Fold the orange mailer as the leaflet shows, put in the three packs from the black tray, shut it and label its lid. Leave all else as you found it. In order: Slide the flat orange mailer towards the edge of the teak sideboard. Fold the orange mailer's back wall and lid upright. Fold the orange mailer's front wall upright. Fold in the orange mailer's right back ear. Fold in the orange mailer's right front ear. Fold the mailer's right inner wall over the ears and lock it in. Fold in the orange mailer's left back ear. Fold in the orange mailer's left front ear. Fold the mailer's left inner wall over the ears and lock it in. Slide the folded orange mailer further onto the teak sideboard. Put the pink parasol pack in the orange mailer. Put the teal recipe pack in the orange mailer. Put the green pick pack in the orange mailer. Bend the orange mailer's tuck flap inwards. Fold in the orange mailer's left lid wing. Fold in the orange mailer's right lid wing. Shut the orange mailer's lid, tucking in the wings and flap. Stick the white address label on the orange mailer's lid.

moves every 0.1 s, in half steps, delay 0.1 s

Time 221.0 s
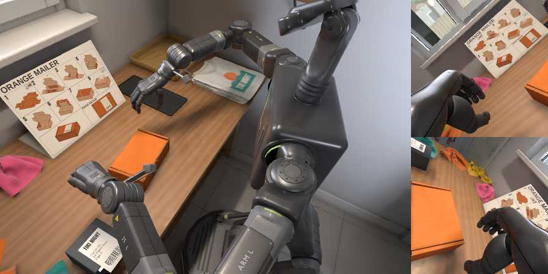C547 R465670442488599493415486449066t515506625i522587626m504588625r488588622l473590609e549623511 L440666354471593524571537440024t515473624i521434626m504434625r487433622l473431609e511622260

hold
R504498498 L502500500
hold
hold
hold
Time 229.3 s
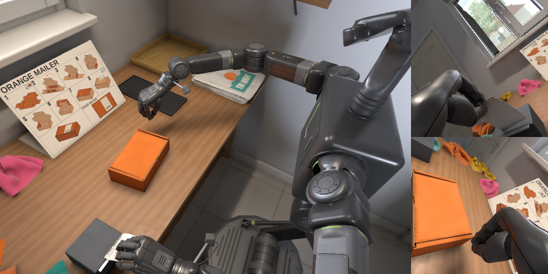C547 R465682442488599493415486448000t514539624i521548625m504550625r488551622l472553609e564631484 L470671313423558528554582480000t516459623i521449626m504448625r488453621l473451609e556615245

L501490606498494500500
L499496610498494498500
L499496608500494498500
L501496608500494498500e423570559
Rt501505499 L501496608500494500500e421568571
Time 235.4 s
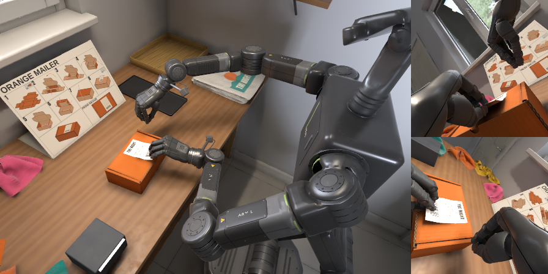C547 R462683436489599491420486442000t514539624i521549625m504549625r488551622l472553609e559633478 L474690408419557516556582489000t516461624i522450625m504449624r487453621l473451609e518667320

R467516406500470502500
R471522418500474502500 Li498510496m501503499r501504498
R483532446500484502500
R496536478500494500500i501502500
R502530500
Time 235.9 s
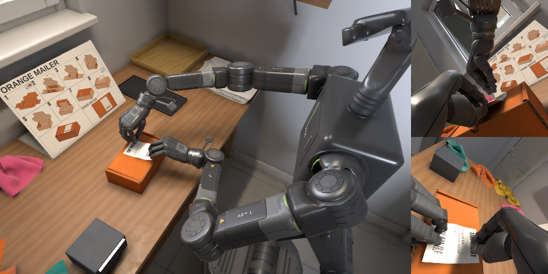C547 R454688414491599489436486424000t514539624i521548625m504549625r488551622l472553609e547637456 L473690408419557516556582489000t516461624i522450625m505448625r487454621l473451609e518667320

R502516502
R502510502i500502500
R502514500t501509496i500499499m500499499e498500496
Rt502515493i499496497m500497498
Rt502516493i499495497
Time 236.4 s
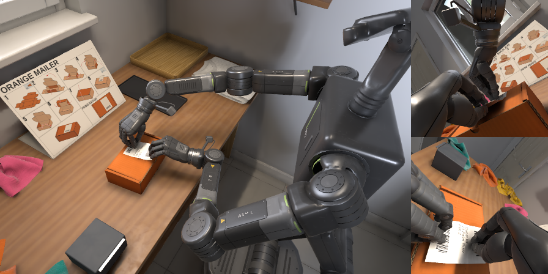C547 R454692414491599489436486424000t514540624i522548625m504549625r488551622l472553609e547639453 L473690408419557516556582489000t516461624i522450626m505449625r487454621l473451609e518667320

Ri499495497
Rt502513495i500496498
Ri500496498
Rt501512495i500497498 Lt500492498i499506498m500501500r501502499
Ri500497498 Lt501500500i500501500m500501500r500499500
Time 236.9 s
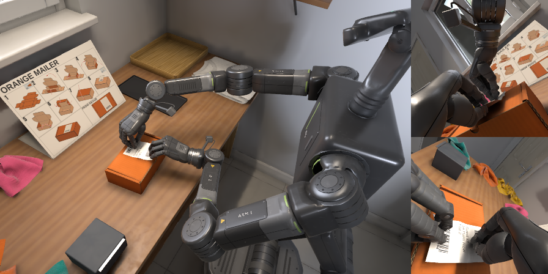C547 R454693414491599489436486424000t514542622i522548625m504549624r488551622l472553609e547638453 L473690408419557516556582489000t516461624i522450626m505449625r487454621l473451609e518667320

Ri500497498 Lt500501500i500499500m500499500l500499500
Rt501512494i499498498 Lt500501499i500497500m500498499r500498500l500498500
Ri499497498 Lt500501500i500496501m500497500r500497500l500497500
Rt502513495i498497498 Lt500502500i501492502m500496501r500497500l500496500
Ri499496498 Lt500507500i501485500m500492501r500489500l500491500
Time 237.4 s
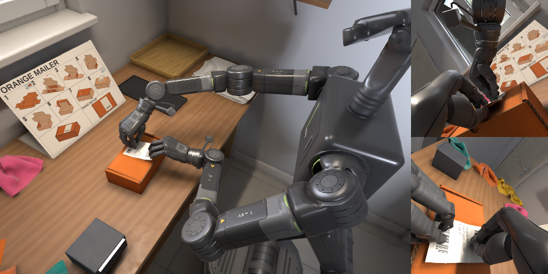C547 R454693414491599489436486424000t513542622i523547625m504548624r488551622l472553609e547638453 L473690408420557516556582489000t516464624i522450625m505447624r487452621l473449609e518667320

Ri498496498 Lt499509500i500487500m500492500l499487500
Ri499495497 Lt499509500i499490500r500491500l500491500
Rt503514495 Lt498507500i499498499m499498500r500494501l500495500
Ri499495497
hold
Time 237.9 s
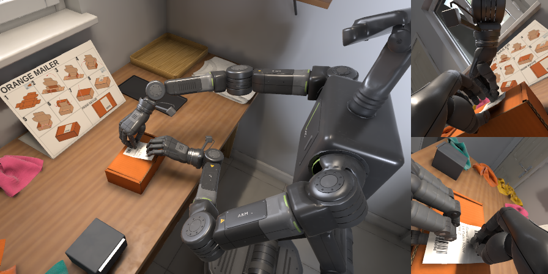C547 R454693414491599489436486424000t513543622i522547624m504549624r488551622l472553609e547638453 L473690408419557516556582489020t516472624i521436626m504438625r487439621l473436609e518667320

Rt503514495m501497499 L508498496
Rt503515495i498494497 L516498492
L522496486t498503500
L522492482t498503501
L516488472e496492476
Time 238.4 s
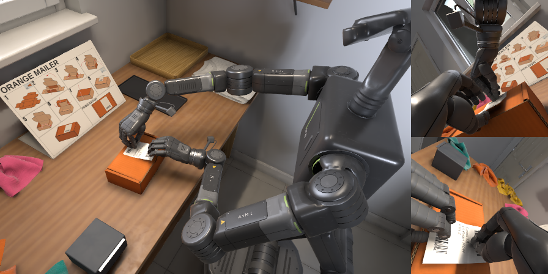C547 R454693414491599489436486424000t513544623i522547624m504549625r488551622l472553609e547638453 L475690407419557516556582489020t515472623i521437625m504438625r487437622l473435609e519668319

L510480460t500500501
L489472444t501496500
L465466430t501494500
R506504500 L441464419498504498500e487448410
R512494498 L431468417498512496500e491434398
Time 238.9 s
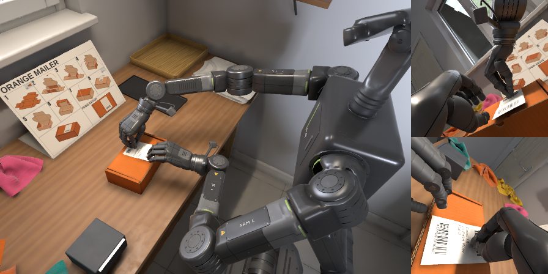C547 R454693414491599489436486424000t513544623i521547624m504549625r488551622l472553609e547638453 L475684396420557516556582489019t514472625i521437625m504438625r487437622l473435609e517664307

R520490494 L425476419498524494500e501422386
R530488492 L419482419496538492500e517414378
R536492492t504514495i499494497 L415486417496548488500e527410382
R534500492 L415488417496552488500e533424404
R526510492t504513495i499495497m500496498 L435494435496542488500
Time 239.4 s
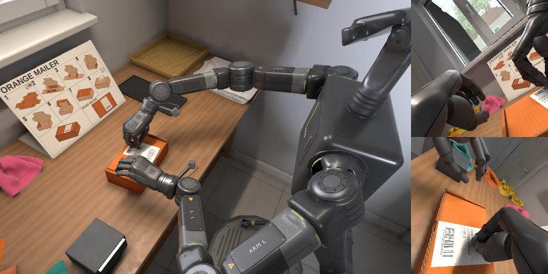C547 R458691412491599490436486424000t512544623i521547624m504550625r488551622l472553609e550638461 L457680377427562530557579475017t515469625i521437625m504438625r487437622l473435609e519644279

R516514496t504511496i499496498m500497498 L466498464
R512506500 L492500492498506498500
R516492500
R526486494t504512496i499495498m501496498
R538484488 L504496502500500500500
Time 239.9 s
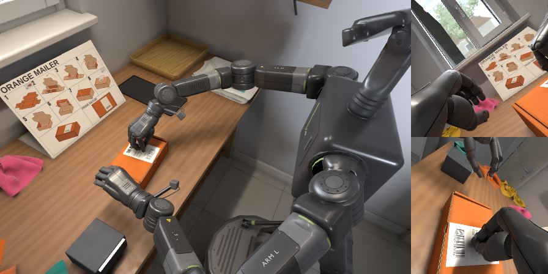C547 R463693411491599490436486424000t512544623i521547625m504550625r488551622l472553609e552639465 L446679367440567544554574461017t515469625i521437625m504438625r487437622l473435609e522638271

R540494486t504512496
R530504492t504509497i499496498
R516512496m500497499
R510516498
R506514500
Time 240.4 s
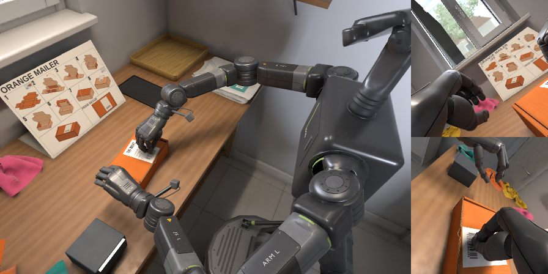C547 R470692408491599489436486424000t512544623i521548625m504551625r488551622l472553609e555639471 L446679367440567544554574461017t515469625i521437625m504438625r487437622l473435609e523638271

R506508500t504507497i500497498
Rt504509497i500496498
Rm500496498
Rt504512496i499495498
Rt504510497i499496498
Rt504508497
Rt504507498i499497499m501497499 L502498502
hold
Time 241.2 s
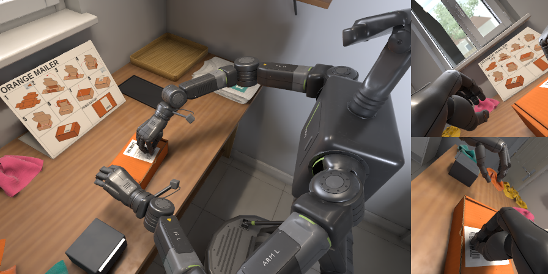C547 R470693408491599489436486424000t512544623i521548625m503551625r488551622l472553609e556640471 L446679367440567544554574461017t515469625i521437625m504438625r487437622l473435609e522638271

Rt504509497i499496498m501497498
Rt504512496i499493497m500496498 L502496502
hold
Rt504511496
R504502500t504508497i500498499m501497498l500501500 Lt500503500i500497500m500497500r500497500l500497500
R502478502t504500499i501506501m500504500r499507501l499507501 Lt500508500i500492500m500491500r500491500l500491500
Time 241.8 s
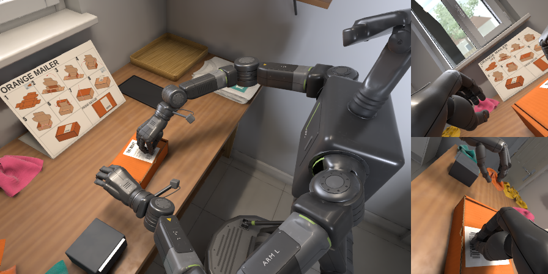C547 R470693408491599489436486424000t512544623i521548625m503551625r488551622l472553609e556640471 L446679367440567544554574461017t515469625i521437625m504438625r487437622l473435609e522638271

R502452508500502500500t503484501i501516502m500516501r499515501l498515501e502470514 Lt500513500i500487500m500486500r500489500l500488500
R504434538498514506500t503473501i500525500m500521501r500525500l500523500e516462540 Lt500514500i500486500m500486500r500488500l500486500
R507440572494528508500t502475501i500522500m500520500r501518499e537464562 Lr500490500
R507452602492538512500i500516499m500512499r501512499l502511499
R505460614490542512500t500495500l501505499
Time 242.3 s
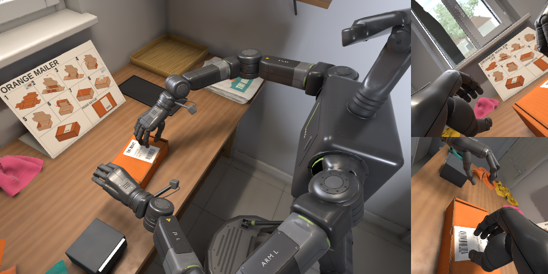C547 R471683415487599489430483431035t515521624i521571626m504572626r487574622l472575610e559633478 L446679367440567544554574461048t515485625i521421625m504421625r487422622l473418610e522638271

R505466618490544514500
R505466616492546514500
R507466614492546514500
R505466608492542512500e556494539
R505478570494528508500
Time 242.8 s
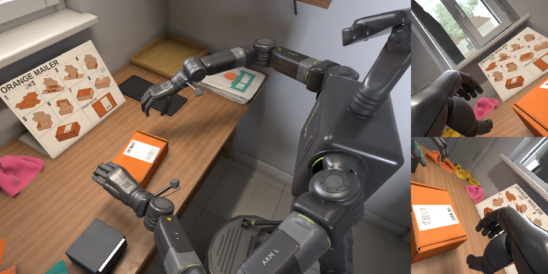C547 R471675441473596490413471460047t515516624i521578626m504577625r488578622l473580609e575630494 L446679367440567544554574461051t515486625i521420625m504420625r487419622l473417609e522638271

R502490526
hold
hold
R502498500
hold
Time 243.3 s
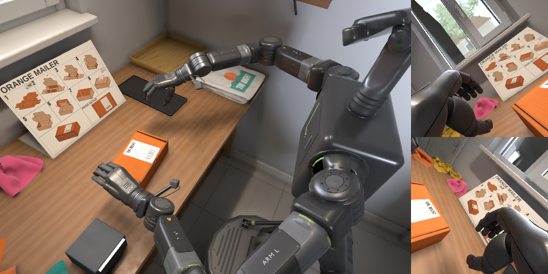C547 R471671453467594491409466476047t515516624i521578626m504577625r488578622l473580609e580630497 L446679367440567544554574461051t515486625i521420625m504420625r487419622l473417609e522638271

hold
hold
L502498500
hold
hold
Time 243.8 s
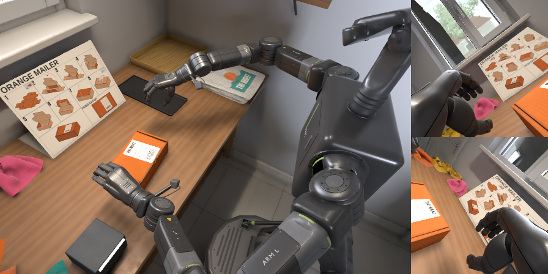C547 R471671453467594491409466476047t515516624i521578626m504577625r488578622l473580609e580630497 L446679367440567544554574461051t515486625i521420625m504420625r487419622l473417609e522638271

hold
hold
hold
hold
hold
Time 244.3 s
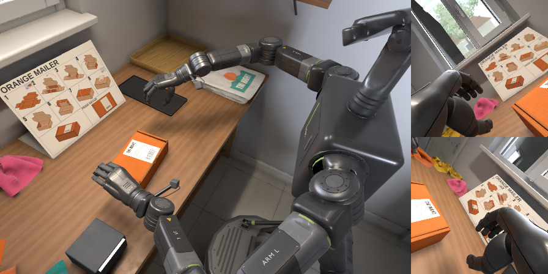C547 R471671453467594491409466476047t515516624i521578626m504577625r488578622l473580609e580630497 L446679367440567544554574461051t515486625i521420625m504420625r487419622l473417609e522638271

done
